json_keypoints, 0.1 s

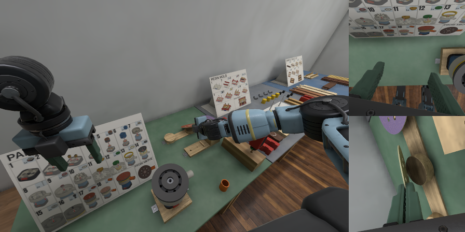R 656 -286 90, 81 1 -59, -59 -1 -81, 1. L 410 154 285, -1 0 -100, 0 -100 0, 69. Base. Head -16 36. Camera 168 -24 566, 77 -22 -59, -28 -96 0
{"right": {"points": [559.0, -286.5, 160.6, 662.4, -285.5, 98.7, 650.1, -285.8, 81.7]}, "left": {"points": [411.2, 154.1, 405.4, 410.1, 109.5, 285.4, 410.1, 198.8, 285.4]}, "base": [0.0, 0.0, 0.000], "head": [-0.280, 0.637]}

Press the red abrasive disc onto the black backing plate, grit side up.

{"right": {"points": [533.0, -285.9, 186.5, 636.7, -275.6, 126.2, 625.3, -276.8, 109.8]}, "left": {"points": [401.2, 105.3, 400.4, 416.9, 57.8, 280.4, 383.4, 152.3, 280.4]}, "base": [0.0, 0.1, 0.000]}
